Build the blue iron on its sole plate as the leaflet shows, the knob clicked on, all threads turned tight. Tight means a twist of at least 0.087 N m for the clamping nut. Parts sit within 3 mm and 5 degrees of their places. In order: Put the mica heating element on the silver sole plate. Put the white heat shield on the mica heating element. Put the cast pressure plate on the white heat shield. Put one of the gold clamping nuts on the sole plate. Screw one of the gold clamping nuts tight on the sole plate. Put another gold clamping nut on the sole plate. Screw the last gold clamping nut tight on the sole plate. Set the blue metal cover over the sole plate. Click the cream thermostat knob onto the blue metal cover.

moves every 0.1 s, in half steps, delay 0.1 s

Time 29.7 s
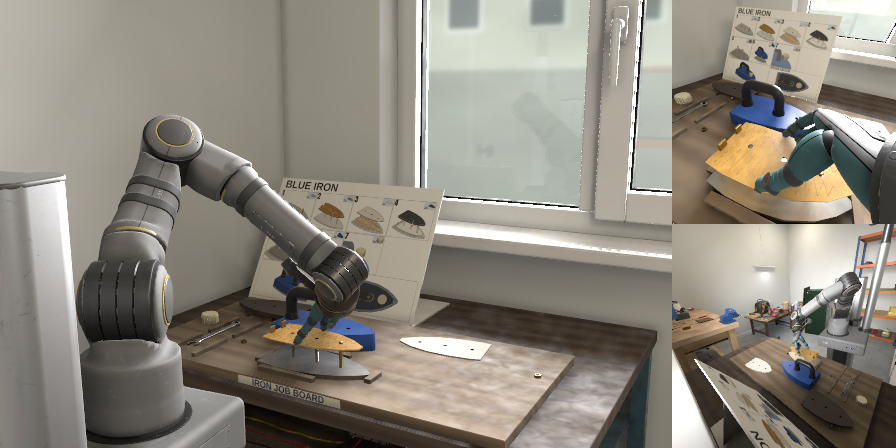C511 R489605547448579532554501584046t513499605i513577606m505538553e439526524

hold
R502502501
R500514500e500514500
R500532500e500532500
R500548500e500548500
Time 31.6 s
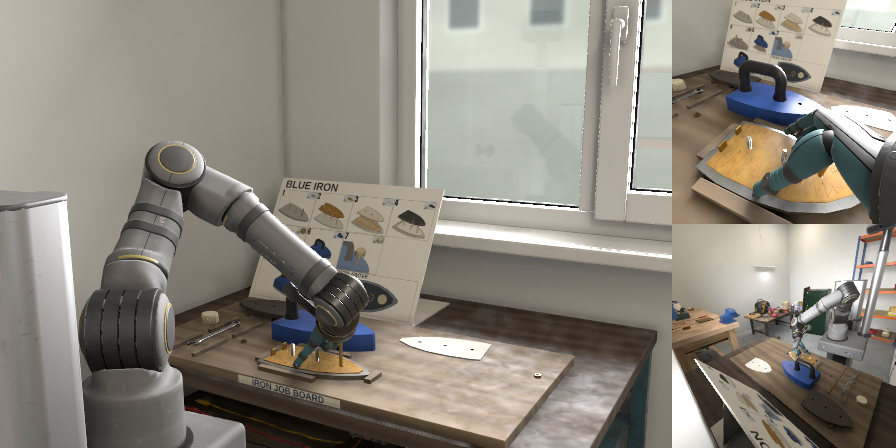C511 R489615547448579532554501584055t513493604i513584605m505536561e439536525

hold
Ri500503499
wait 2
R501496498
R501482498e500484500
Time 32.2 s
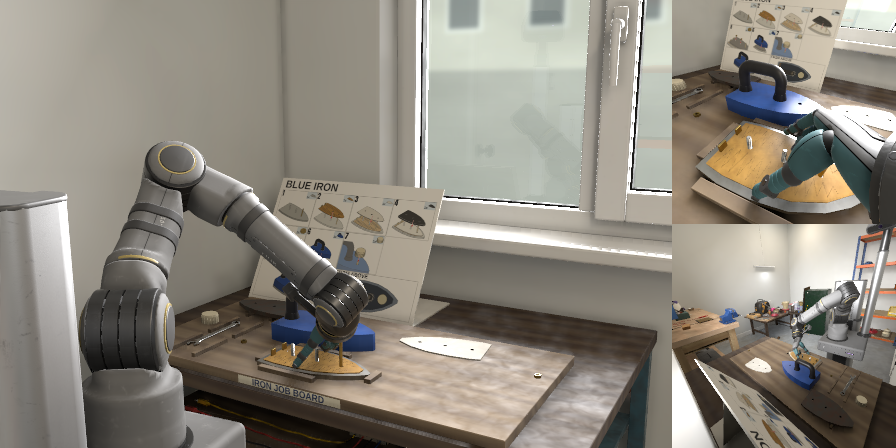C511 R489615547448579532554501584055t513493604i513583606m505536562e439536525

R500464500e498464499
R500444500e499446497
R500436500e497438497
R502436501e499438497
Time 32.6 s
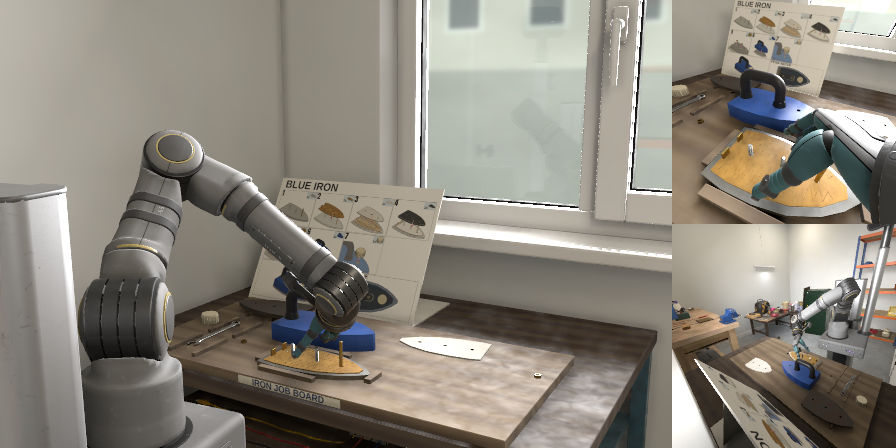C511 R489608547448579532554501584055t513493604i513583606m505536562e438529524

R502446501e503444503
R502464501
hold
hold
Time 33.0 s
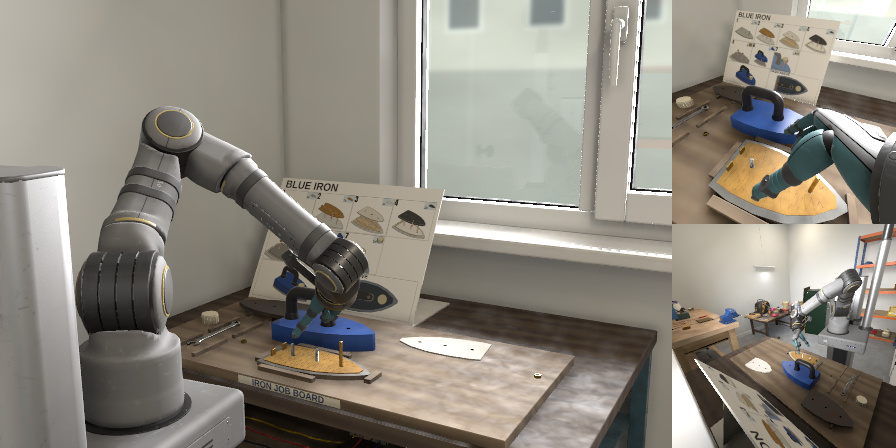C511 R489601547448579532554501584055t513493604i513583606m505536562e439522525

hold
hold
R516488504499498497500t500503501i500499500
R534478512498496495500t500510502i500494501
R566472524497494492500t500504500i500501499
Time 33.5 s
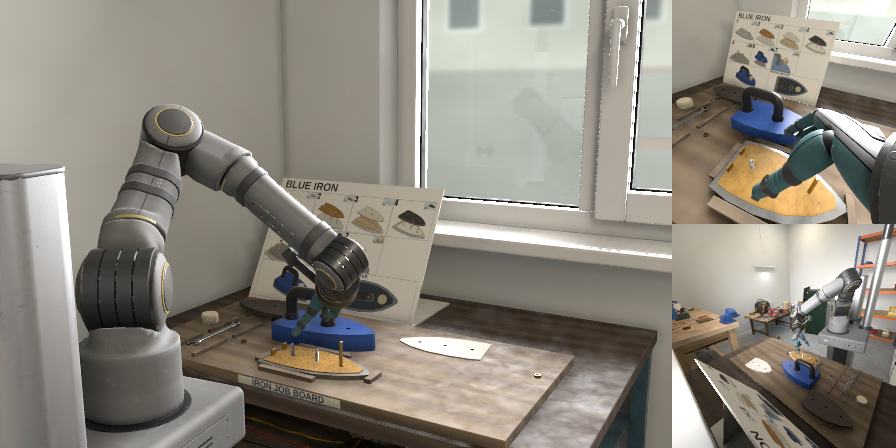C511 R490600547449580532553501584052t513494604i513581606m505536562e439522524

R594472533494492489500t500506501i500499500
R623478543494492484500t500516501i500488501m500500498e568540518
R642486549494490482500t500498500i500504499m500500501e585556519
R652496551493490482500t501508500i500499500m500500499
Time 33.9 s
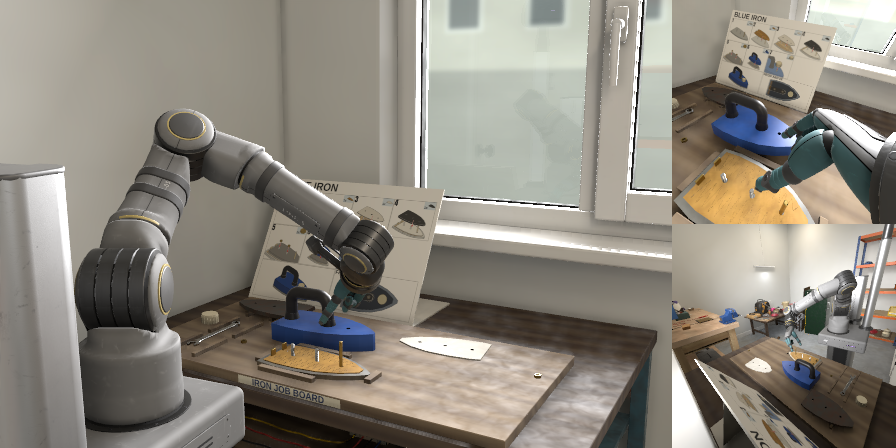C511 R504596552452583527550500587034t512506606i513569608m505536561e448527527

R658506554493490482500t501517499i500489500m500500498
R658516554493490482500t501528496i501476498
R656526553494490482500t500486498i500516497m500500502
R645540548494492482500t499495501i499509499
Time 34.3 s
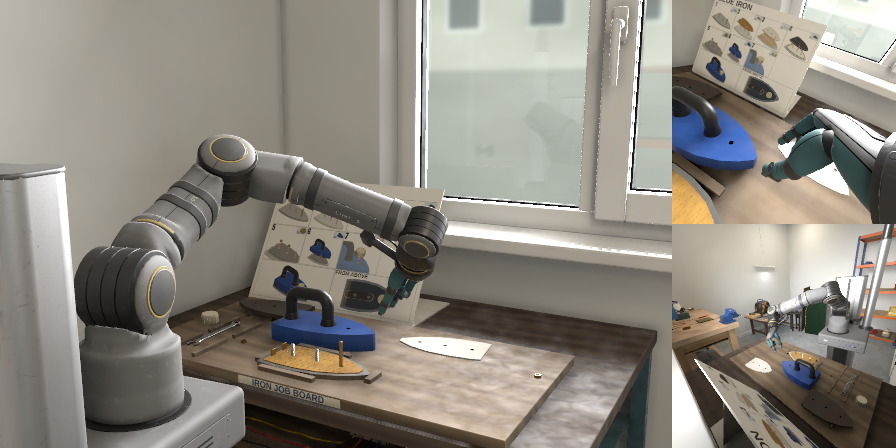C511 R528597560459589521545500590009t513524605i514554608m505536560e465538526

R627550543495492485500t499499499i499502497
R594558533t500504499i500497498
R562558522499498493500t500495499i500505497
R534544512t500486500i500515499
